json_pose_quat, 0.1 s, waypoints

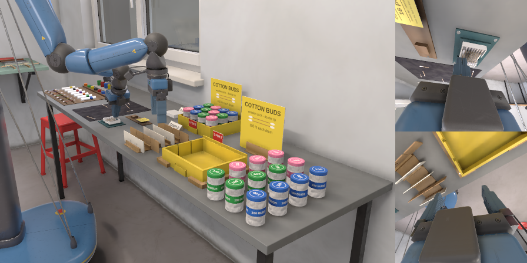R 483 -416 162, 0 0 -100, 0 -100 0, 94. L 374 75 39, -14 40 -91, -94 -34 0, 1. Base. Camera 275 -1599 511, 26 91 -32, 96 -28 -1
{"right": {"position": [0.483, -0.416, 0.162], "rotation": [0.000, 1.000, 0.000, 0.000], "gripper": 0.094}, "left": {"position": [0.374, 0.075, 0.039], "rotation": [0.125, -0.799, 0.562, 0.176], "gripper": 0.001}, "base": [0.000, 0.000, 0.000]}

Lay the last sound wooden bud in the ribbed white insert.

{"left": {"position": [0.374, 0.075, 0.033], "gripper": 0.000}, "base": [0.000, 0.001, -0.001]}
